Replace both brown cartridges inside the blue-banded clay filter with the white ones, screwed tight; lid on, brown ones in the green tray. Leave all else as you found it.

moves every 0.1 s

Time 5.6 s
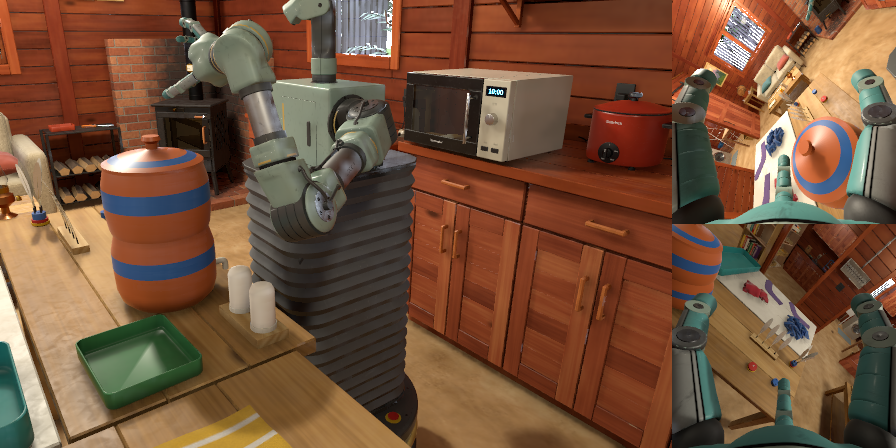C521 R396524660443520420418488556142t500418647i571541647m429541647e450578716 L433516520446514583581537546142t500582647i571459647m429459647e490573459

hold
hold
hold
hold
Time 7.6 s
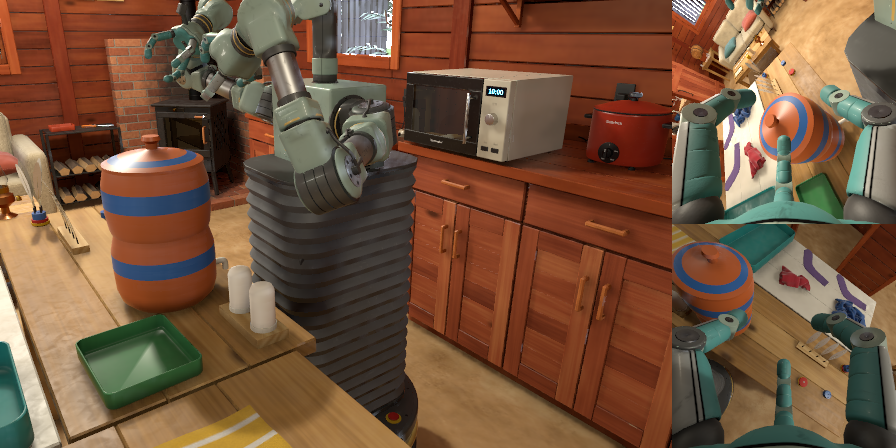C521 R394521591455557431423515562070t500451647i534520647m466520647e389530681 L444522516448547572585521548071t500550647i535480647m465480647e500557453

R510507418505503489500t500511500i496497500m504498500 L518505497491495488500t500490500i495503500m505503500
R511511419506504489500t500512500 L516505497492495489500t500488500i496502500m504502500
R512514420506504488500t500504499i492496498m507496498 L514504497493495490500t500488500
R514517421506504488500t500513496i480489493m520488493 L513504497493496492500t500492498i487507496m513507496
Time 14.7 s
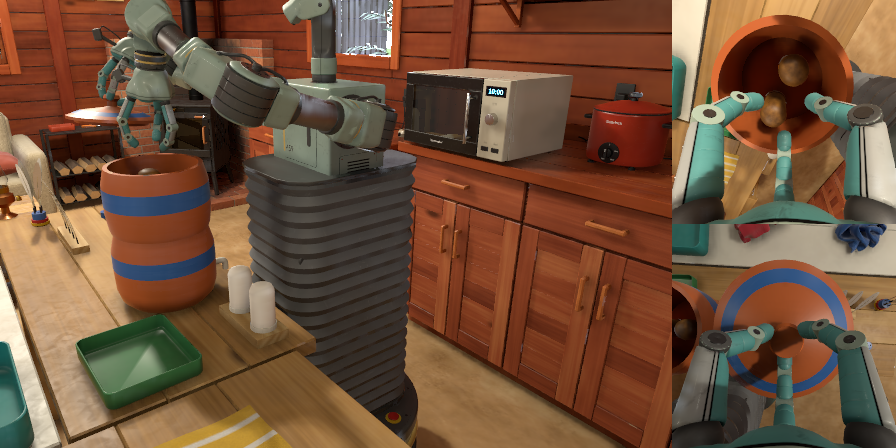C521 R364538578458584465478527594028t500479645i521513646m483511645e379523657 L405554521486599510498490599051t500534647i529484647m471484647e465525476

R491497516t500528483i460478468
hold
hold
hold
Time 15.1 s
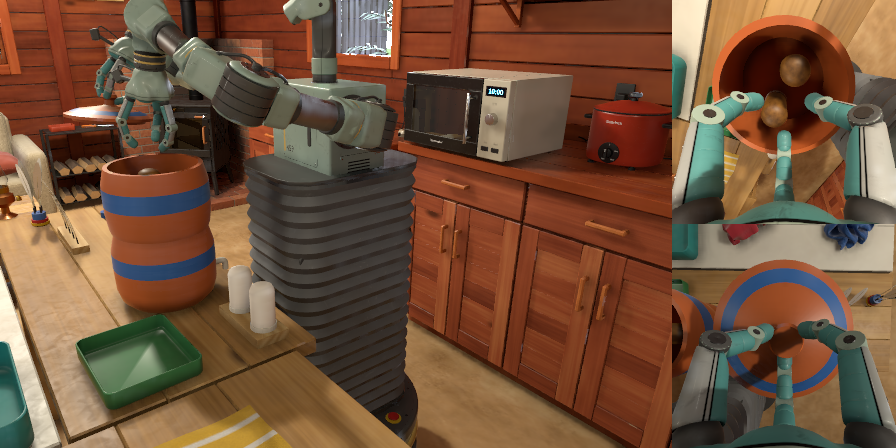C521 R361538582457584467480527594028t500479645i521513646m483511645e380524661 L405554521486598510498490599051t500534647i529484647m471484647e465525476

hold
hold
hold
R504496499
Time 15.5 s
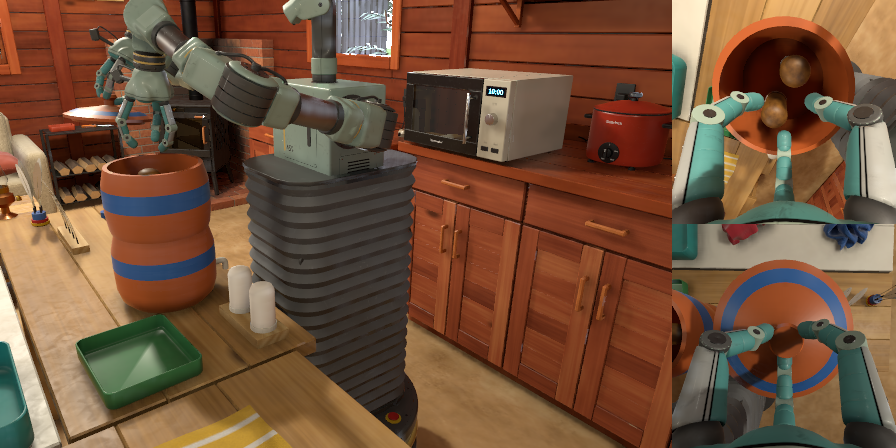C521 R361538582457584467481527594028t500479645i521513646m483511645e380524661 L405554521486598510498490599051t500534647i529484647m471484647e465525476

R504496498 L503498499
R504496498
hold
hold
hold
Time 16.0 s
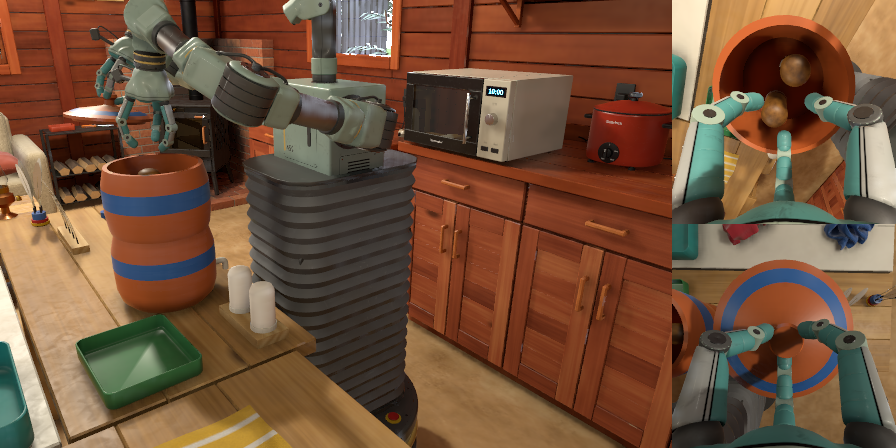C521 R361538581457584467481527594028t500479645i521513646m483511645e379524660 L405554521486598510498490599051t500534647i529484647m471484647e465525476

L497504507500513499500
L491510515500526499500
L484518523500540499500e478508519
L481524527501546500500
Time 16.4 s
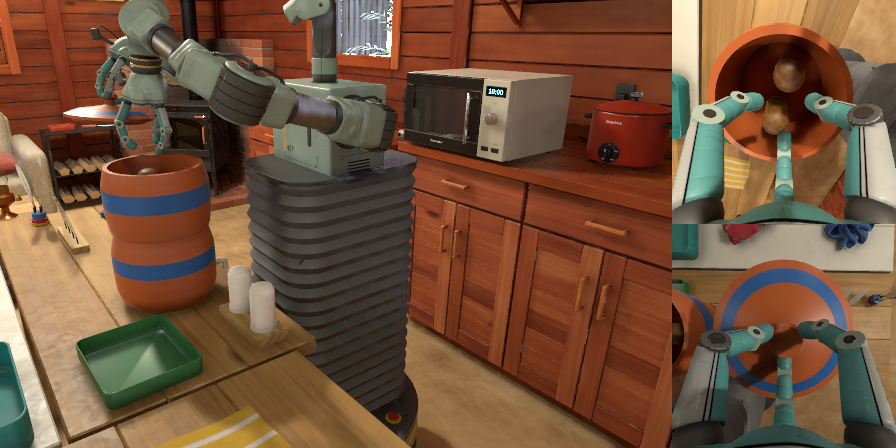C521 R362538581457584467480527594028t500479645i521513646m483511645e379524660 L403557524489599512518490598051t500534647i529484647m471484647e462525479

Rt500528484i460478467m537479469 L484532522501539500500
L490537515501526500500
L497536507
L500530502
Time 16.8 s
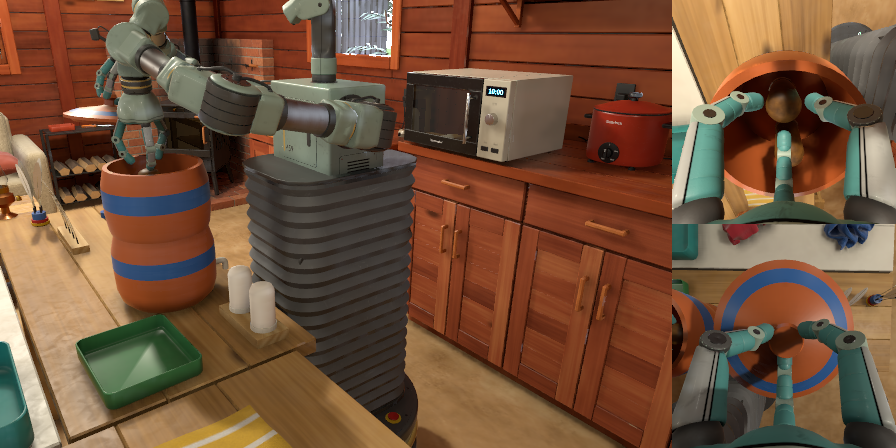C521 R361538582457584467481527594028t500479645i521513646m483511645e379524660 L398568530495599516550489586051t500534647i529484647m471484647e457531482

L502519501500502501500
hold
hold
hold
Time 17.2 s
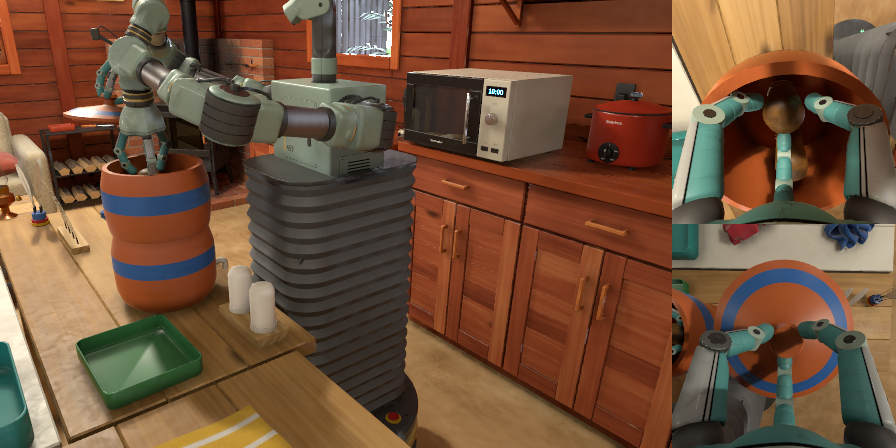C521 R362538581457584467480527594028t500479645i521513646m483511645e379524660 L398572530494599516552489585052t500534647i529484647m470483647e456535482

hold
Lm502500499
Lt500496500i496502500
Lt500495500i495503500m501500500
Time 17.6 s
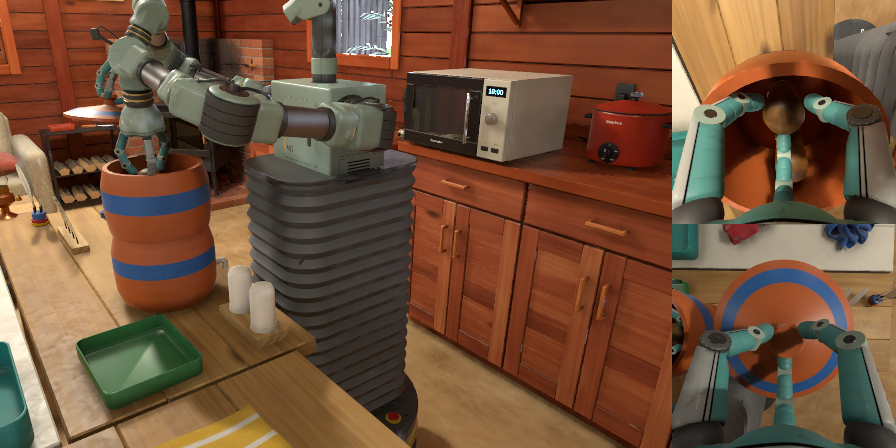C521 R361538581457584467481527594028t500479645i521513646m483511645e379524660 L398573531494599516552489585049t500532647i527485647m470482647e456535482

Lt500495500i495503500
Lt500495500i495503500
Lt500495500i495503500m501500500
Lt500495500i497501500
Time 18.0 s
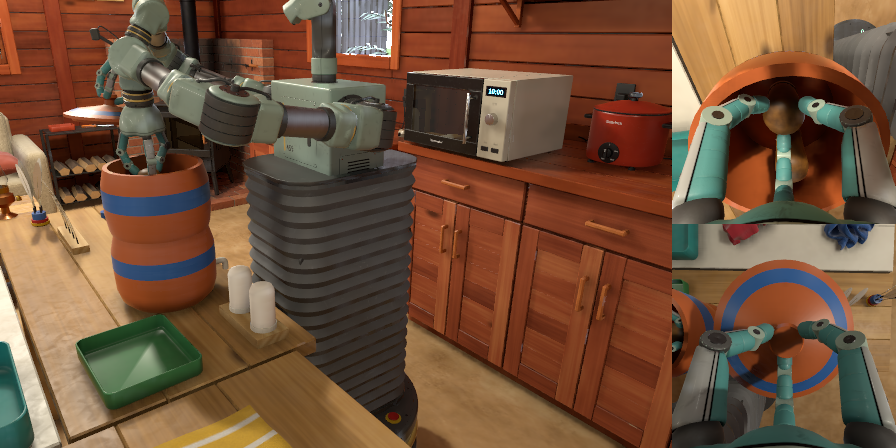C521 R361538581457584467481527594028t500479645i521513646m483511645e379524660 L398573531494599516552489585043t500526647i523487648m469482647e456535482

Lt500495498i492505496m508505497
Lt500482492i476514486m526515489
Lt500472485i465520475m537521479
Lt500472484i465520474m537521478
L502499500500499500500t500472484i465519474m537521478
L502501499501496500500i464520474
L502503499501490500500
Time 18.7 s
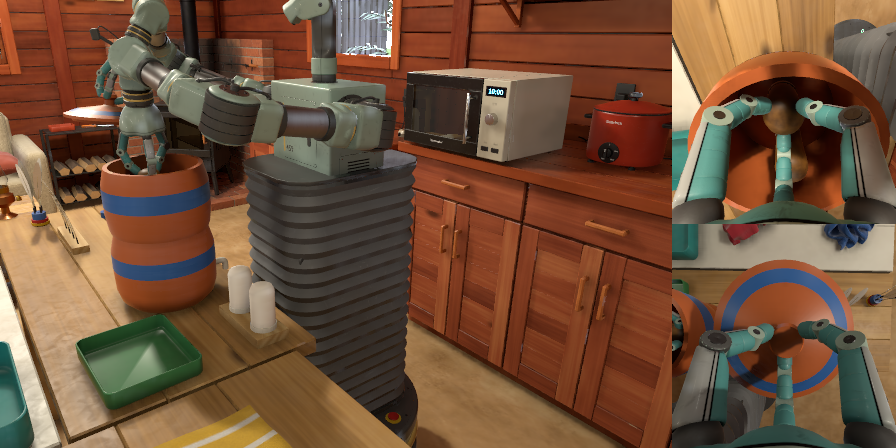C521 R361538581457584467481527594028t500479645i521513646m483511645e379524660 L398573531494599516551489585038t500523646i521489646m471483646e456535482

L503503500501477500500e499514498
L503504500500463500500t500470482i460520469m539524474
L502503501500453500500t500469482i458519468m538526474
L502503501501450500500i456518467m535528475
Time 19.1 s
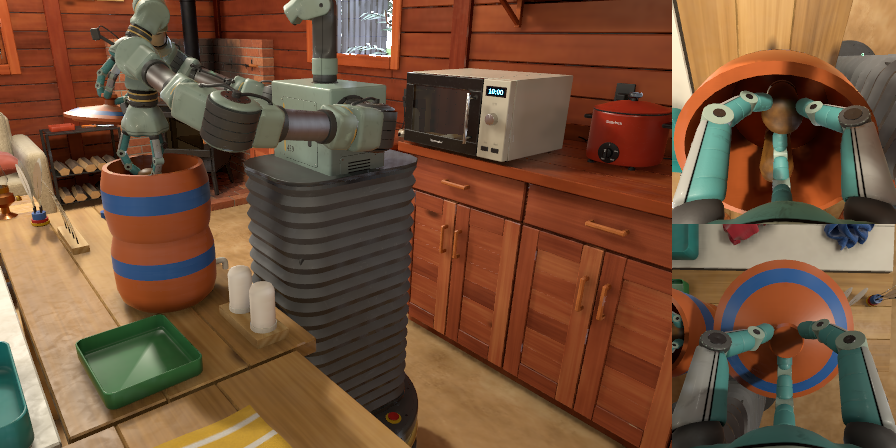C521 R362538581457584467480527594028t500479645i521513646m483511645e379524660 L398573531489599513523489597037t500523645i524492647m476480645e457538481

L501503501501462500500i456516467m534529475
Rt500527484i459479466
hold
L502503501
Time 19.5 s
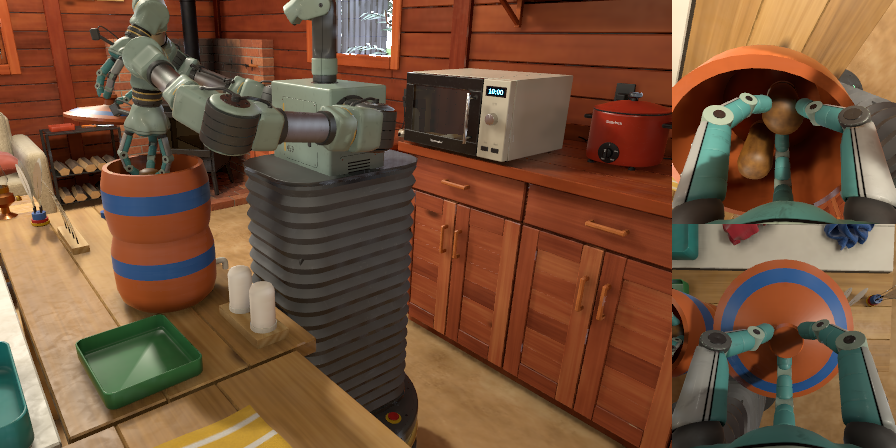C521 R361538581457584467480527594028t500479645i521513646m483511645e379524660 L398573530485598509492489599037t500523645i522489646m473482645e456539481

hold
hold
Ri460478467m538480469 Lt500476488i466516478m530521484
Lt500492497i487506495m511508497
